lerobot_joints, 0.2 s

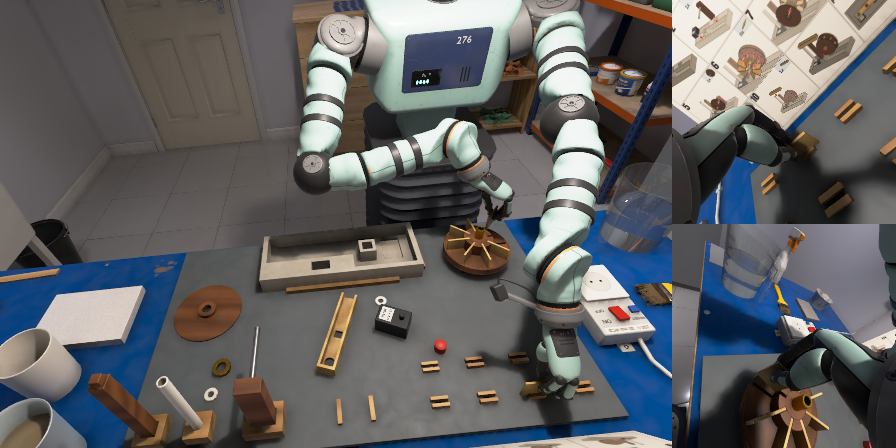R joints 57 28 -71 122 56 -84 83, 329 73 109, -12 13 -98, 71 71 1, 0, tips 13 34 104, 18 46 105, 3 46 105. L joints 82 5 -92 21 81 -46 62, 683 27 46, 0 0 -100, -100 1 0, 0, tips 13 -33 105, 18 -45 106, 4 -46 105. Torso joints 254. Base. Camera 934 -286 650, -75 1 -66, 7 99 -7
{"right_j1.pos": 57.3, "right_j2.pos": 27.8, "right_j3.pos": -70.8, "right_j4.pos": 121.7, "right_j5.pos": 55.9, "right_j6.pos": -83.6, "right_j7.pos": 83.0, "right_grip.pos": 0, "right_thumb_x.pos": 12.7, "right_thumb_y.pos": 33.7, "right_thumb_z.pos": 104.4, "right_index_x.pos": 18.0, "right_index_y.pos": 45.8, "right_index_z.pos": 105.3, "right_middle_x.pos": 3.5, "right_middle_y.pos": 45.6, "right_middle_z.pos": 105.2, "left_j1.pos": 82.5, "left_j2.pos": 4.6, "left_j3.pos": -91.8, "left_j4.pos": 21.0, "left_j5.pos": 80.9, "left_j6.pos": -46.0, "left_j7.pos": 62.0, "left_grip.pos": 0, "left_thumb_x.pos": 13.0, "left_thumb_y.pos": -33.2, "left_thumb_z.pos": 104.7, "left_index_x.pos": 18.0, "left_index_y.pos": -44.7, "left_index_z.pos": 105.8, "left_middle_x.pos": 3.6, "left_middle_y.pos": -46.1, "left_middle_z.pos": 105.2, "t1.pos": 253.6, "forward.pos": 0.0, "left.pos": 0.0, "turn_left.pos": 0.0}

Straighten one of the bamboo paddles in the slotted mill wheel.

{"right_j1.pos": 61.0, "right_j2.pos": 23.9, "right_j3.pos": -73.6, "right_j4.pos": 122.6, "right_j5.pos": 56.6, "right_j6.pos": -96.3, "right_j7.pos": 89.2, "right_grip.pos": 0, "right_thumb_x.pos": 13.5, "right_thumb_y.pos": 45.3, "right_thumb_z.pos": 100.0, "right_index_x.pos": 17.2, "right_index_y.pos": 38.2, "right_index_z.pos": 102.4, "right_middle_x.pos": 3.8, "right_middle_y.pos": 43.0, "right_middle_z.pos": 103.8, "left_j1.pos": 82.4, "left_j2.pos": 4.5, "left_j3.pos": -91.7, "left_j4.pos": 20.8, "left_j5.pos": 80.9, "left_j6.pos": -45.9, "left_j7.pos": 61.9, "left_grip.pos": 0, "left_thumb_x.pos": 14.8, "left_thumb_y.pos": -45.3, "left_thumb_z.pos": 100.6, "left_index_x.pos": 17.0, "left_index_y.pos": -36.0, "left_index_z.pos": 102.5, "left_middle_x.pos": 4.1, "left_middle_y.pos": -43.2, "left_middle_z.pos": 103.8, "t1.pos": 253.6, "forward.pos": 0.0, "left.pos": 0.0, "turn_left.pos": 0.0}
